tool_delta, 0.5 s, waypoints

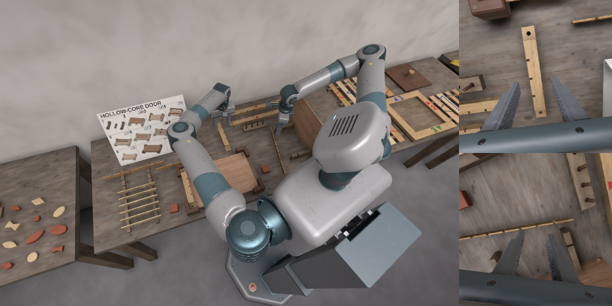R 282 961 737, 0 100 0, 18 0 98, 40. L -23 989 775, 0 100 -1, -94 0 -33, 56. Base. Camera 1904, 2 85 52, 100 -2 0

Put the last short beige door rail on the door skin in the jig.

R501498500500500500500 L494499577500498500500 B500500500
